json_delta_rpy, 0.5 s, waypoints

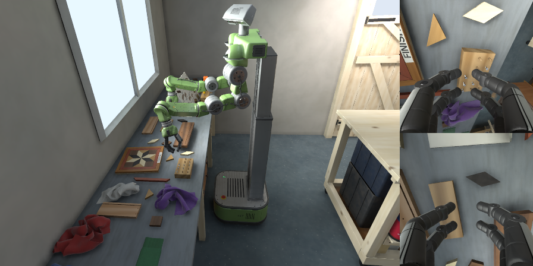R 544 -98 924, 0 0 -100, -99 11 0, 34, tips 19 -25 147, 18 25 146, -18 25 146, -18 -25 147. L 424 418 935, -26 23 -94, -96 -14 23, 16, tips 19 16 146, 18 -16 147, -18 -16 147, -18 16 146. Base. Camera 114 1541 1729, 12 -85 -51, -99 -11 -5

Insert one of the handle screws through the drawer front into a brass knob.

{"right": {"position": {"x": 0.0, "y": 0.2, "z": 0.1}, "thumb": {"thumb_x": 0.0, "thumb_y": -0.1, "thumb_z": 0.5}, "index": {"index_x": 0.0, "index_y": 0.1, "index_z": -0.2}, "middle": {"middle_x": 0.0, "middle_y": -0.6, "middle_z": 0.0}, "ring": {"ring_x": 0.0, "ring_y": 0.1, "ring_z": -0.6}}, "left": {"position": {"x": -29.5, "y": 52.5, "z": -37.9}, "rotation": {"roll": 7.7, "pitch": -11.1, "yaw": 32.5}, "thumb": {"thumb_x": 0.0, "thumb_y": 0.3, "thumb_z": 0.8}, "index": {"index_x": 0.0, "index_y": 0.3, "index_z": 0.1}, "middle": {"middle_x": 0.0, "middle_y": 0.3, "middle_z": 0.1}, "ring": {"ring_x": 0.0, "ring_y": 0.3, "ring_z": 0.1}}}
